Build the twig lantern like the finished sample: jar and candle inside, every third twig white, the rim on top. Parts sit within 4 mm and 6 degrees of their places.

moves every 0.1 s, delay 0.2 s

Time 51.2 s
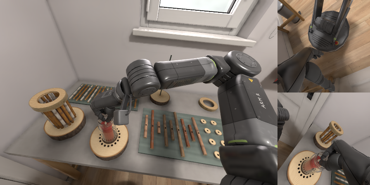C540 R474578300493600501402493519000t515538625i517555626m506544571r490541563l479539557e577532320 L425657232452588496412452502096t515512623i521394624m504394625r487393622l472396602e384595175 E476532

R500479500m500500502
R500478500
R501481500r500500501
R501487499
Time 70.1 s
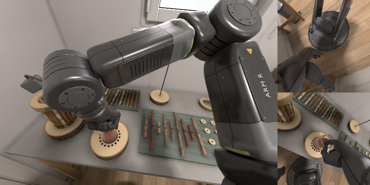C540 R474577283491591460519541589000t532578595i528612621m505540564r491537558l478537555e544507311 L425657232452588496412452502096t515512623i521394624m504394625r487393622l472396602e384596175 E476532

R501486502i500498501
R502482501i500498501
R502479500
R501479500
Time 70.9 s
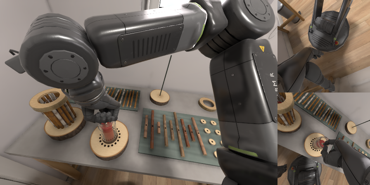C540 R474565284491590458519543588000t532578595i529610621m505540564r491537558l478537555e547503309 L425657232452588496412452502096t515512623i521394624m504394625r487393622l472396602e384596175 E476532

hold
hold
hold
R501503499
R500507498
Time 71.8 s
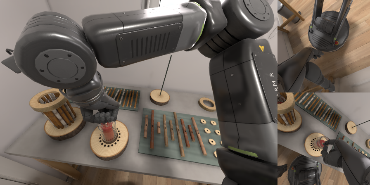C540 R474568283491590458519543588000t532578595i529610621m505540564r491537558l478537555e546504310 L425657232452588496412452502096t515512623i521394624m504394625r487393622l472396602e384596175 E476532

hold
hold
R501501500
R501503500
R501505500
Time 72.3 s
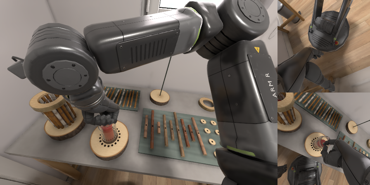C540 R474569283491590458519543588000t532578595i529610621m505540564r491537558l478537555e546505310 L425657232452588496412452502096t515512623i521394624m504394625r487393622l472396602e384596175 E476532

R501505500
R501505499
R501505499
R501505499
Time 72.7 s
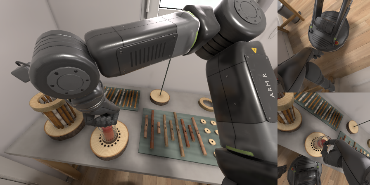C540 R474572283491590458519543588000t532578595i529610621m505540564r491537558l478537555e545506310 L425657232452588496412452502096t515512623i521394624m504394625r487393622l472396602e384596175 E476532

R500506499e497498498
R500506498e497498498
R500505498e497499499
R501505498e497502501
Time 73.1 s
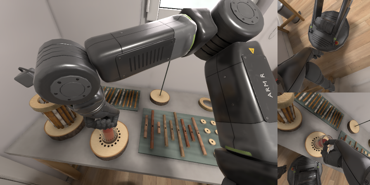C540 R473574282491590458519543588000t532578595i529610621m505540564r491537558l478537555e544506310 L425657232452588496412452502096t515512623i521394624m504394625r487393622l472396602e384596175 E476532

R501505498
R501505498i500499501
R500503499
R500503499
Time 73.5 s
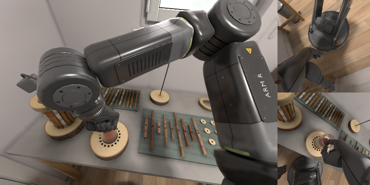C540 R473577282491590458519543588000t532578595i529611621m505540564r491537558l478537555e543506311 L425657232452588496412452502096t515512623i521394624m504394625r487393622l472396602e384596175 E476532

R501499500
Ri500499500
hold
Ri500499500
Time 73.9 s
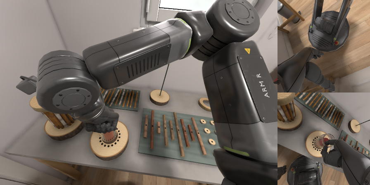C540 R473577282491591459519542589000t532578595i529611621m505540564r491537558l478537555e543506311 L425657232452588496412452502096t515512623i521394624m504394625r487393622l472396602e384596175 E476532

Ri500498500
hold
R501500499i500498501
R501501499i500498501
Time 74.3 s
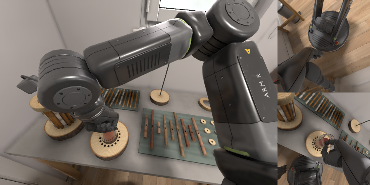C540 R473577282491590458519543588000t532578595i529610621m505540564r491537558l478537555e543507311 L425657232452588496412452502096t515512623i521394624m504394625r487393622l472396602e384596175 E476532

R501502499
R501503500
hold
hold
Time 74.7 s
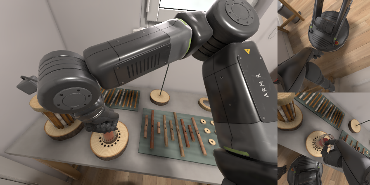C540 R473577282491591459519542589000t532578595i529609622m505540564r491537558l478537555e543506311 L425657232452588496412452502096t515512623i521394624m504394625r487393622l472396602e384596175 E476532

hold
Ri500499500
Ri501500500
R502503500i501500500
Ri500499501
R502502501i500500501
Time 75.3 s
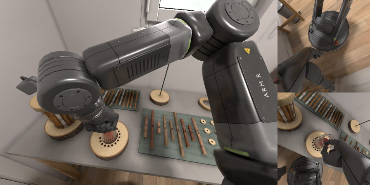C540 R473577282491591459519542589000t532578595i529609621m505540564r491537558l478537555e543506311 L425657232452588496412452502096t515512623i521394624m504394625r487393622l472396602e384596175 E476532

R503503502
R503503502
R503503502
R503503502i500500499
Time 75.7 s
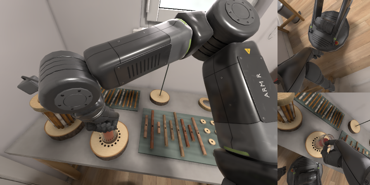C540 R473577283491591460519541589000t532578595i529608623m505540564r491537558l478537555e544507311 L425657232452588496412452502096t515512623i521394624m504394625r487393622l472396602e384596175 E476532

R503503503
R503503503i500502499
R503502502i500505498
hold
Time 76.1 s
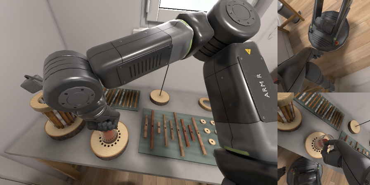C540 R473577284491591459518542589000t532578595i529605623m505540564r491537558l478537555e544507311 L425657232452588496412452502096t515512623i521394624m504394625r487393622l472396602e384596175 E476532

R502503501i500507497
hold
Ri500507498
Ri500507498
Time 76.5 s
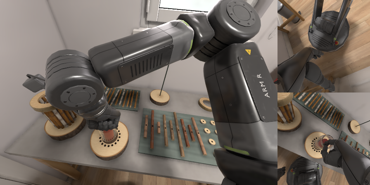C540 R474577284491591459518542589000t532578595i529606622m505540564r491537558l478537555e545507312 L425657232452588496412452502096t515512623i521394624m504394625r487393622l472396602e384596175 E476532

Ri500507498
hold
Ri500506498
R501500501500500500500
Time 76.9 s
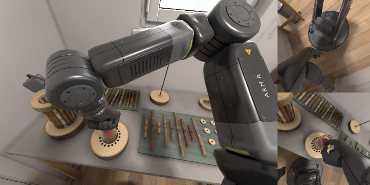C540 R474577284491591459518542589000t532578595i529609622m505540564r491537558l478537555e545507312 L425657232452588496412452502096t515512623i521394624m504394625r487393622l472396602e384596175 E476532

Ri500506498
R502501500498500500500
R502501500i500503499
R502499500
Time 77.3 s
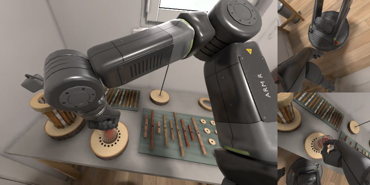C540 R474577284491591460518541590000t532578595i529614620m505540564r491537558l478537555e545507311 L426657232452588496412452502096t515512623i521394624m504394625r487393622l472396602e384596175 E476532

R502496501
R501493500i501500500
R501488500i500497501
R501483500i500496501
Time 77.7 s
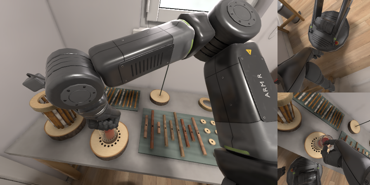C540 R474576284491591459518542589000t532578595i529616619m505540564r491537558l478537555e545507311 L425657232452588496412452502096t515512623i521394624m504394625r487393622l472396602e384596175 E476532

R501479500i500496501
R501478500i500497501
R501478500
R501480500
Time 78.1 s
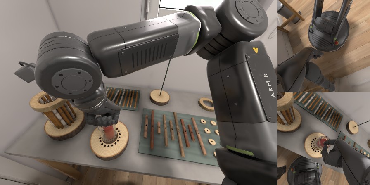C540 R474571284491591459518542589000t532578595i529612621m505540564r491537558l478537555e546505310 L425657232452588496412452502096t515512623i521394624m504394625r487393622l472396602e384596175 E476532

R501487501
R501494500
hold
R502499500
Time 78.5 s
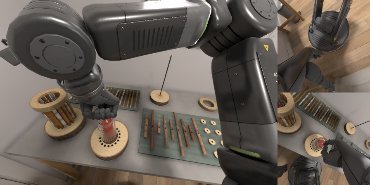C540 R474563284491591459518542589000t532578595i529610621m505540564r491537558l478537555e547503309 L425657232452588496412452502096t515512623i521394624m504394625r487393622l472396602e384596175 E476532

hold
hold
Rt500491511i499499501m500499507
Rt496468526i497498502m500504531r500501501
Rt489432531i496496503m500527554r500502505l501500501
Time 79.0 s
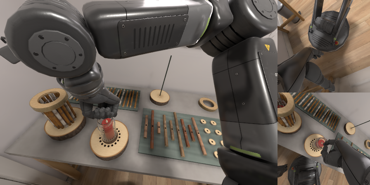C540 R474563284491591459518542589000t532577596i529610621m505540565r491537558l478537555e548503308 L425657232452588496412452502096t515512623i521394624m504394625r487393622l472396602e384596175 E476532

Rt487423519i496496502m501559552r500501505l501500502
Rt486442505m501557531r500501505l501501504
Rt491468496m501538509
Rt495486496m501520500
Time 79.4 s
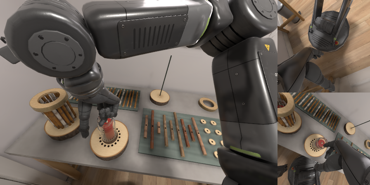C540 R474563284491591459518542589079t520502626i524604625m506587625r491539563l479538557e548503308 L425657232452588496412452502096t515512623i521394624m504394625r487393622l472396602e384596175 E476532

Rt498493498m500510500r500501501
Rl500501501
Rt500503501i499500500m500499500r499501501
R501500501501495500500t500511502i500494500m500492500
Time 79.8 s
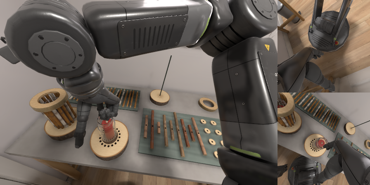C540 R474563284491591459518542589096t515488623i524603625m506606625r491540565l479539559e548503308 L425657232452588496412452502096t515512623i521394624m504394625r487393622l472396602e384596175 E476532

R500500503503488502500i500490500m500488500
R500500504505483503500
R501500504506481504500t500504500i500497500
R501500504506481503500t500501500i500501500m500501500e508502502
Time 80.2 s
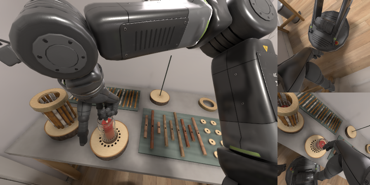C540 R474563285495592461506539592081t515498625i524594625m506595625r490540566l479539560e549504309 L425657232452588496412452502096t515512623i521394624m504394625r487393622l472396602e384596175 E476532

R501501505506481503500t500499500i501500500m500499500
R500501507506481503500t499500500i500500499
R501501507505481504500t500501500i500499500r500500499l500500499
R501501508505482504500i500501500
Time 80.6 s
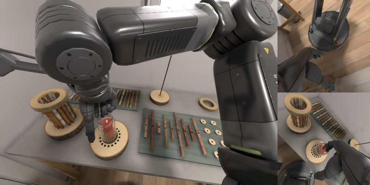C540 R474564287500595468479531593080t515498625i524593625m506594625r490540566l479539560e552506311 L425657232452588496412452502096t515512623i521394624m504394625r487393622l472396602e384596175 E476532

R501501508506482503500i500500501r500500501l501500500
R501502508506481503500t500499500i500499500r500500501
R501502509506481503500t500499500r500501500l501500500
R502502510505481504500l500500499
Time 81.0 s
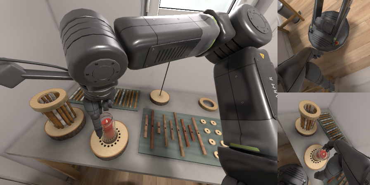C540 R474565290503597475457524587079t515500625i524594626m506593625r490540566l479539559e555509313 L425657232452588496412452502096t515512623i521394624m504394625r487393622l472396602e384596175 E476532

R502502510505482504500r500500499
R501502509505481504500r500500499e515511504
R501502508506481503500
R501501508506481503500
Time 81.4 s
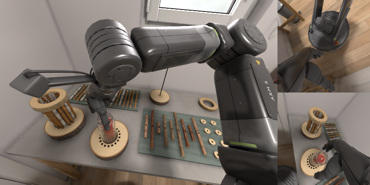C540 R474566295504599484432515572079t515499625i524593625m506593625r490540565l479539559e562515316 L425657232452588496412452502096t515512623i521394624m504394625r487393622l472396602e384596175 E476532

R501502507506482503500
R502501507505482504500
R502502506505481504500
R502504505505483503500
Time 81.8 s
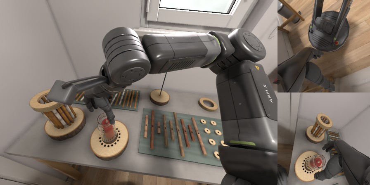C540 R474567298503600493416506553079t515499625i524593625m506593625r490540565l479539558e567521318 L425657232452588496412452502096t515512623i521394624m504394625r487393622l472396602e384596175 E476532

R501507504504487502500
R501506502502493501500
R501503501501497501500
hold
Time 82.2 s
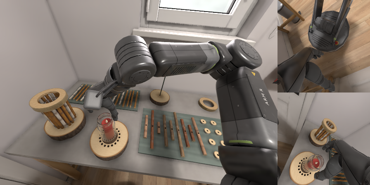C540 R474569300501600499407501537079t515499625i524593625m506593625r490540565l479539558e571526319 L425657232452588496412452502096t515512623i521394624m504394625r487393622l472396602e384596175 E476532

hold
R500507499
R500516499t500504501i500498501m500497500r500500499l500500499
R500518499t500507501i500497501m500496500r500500497l501500497
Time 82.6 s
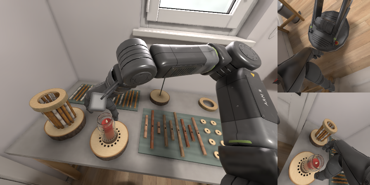C540 R474570301500600499407500536079t515499625i524593625m506593625r490540565l479539558e571527320 L425657232452588496412452502096t515512623i521394624m504394625r487393622l472396602e384596175 E476532

R500514500t500507501
R500510500t500507500i500497500m500497500r500500497l501501498e500502501
R501509499t500496499i500503499m500503500r500500502l500500503
R501509499r500499503
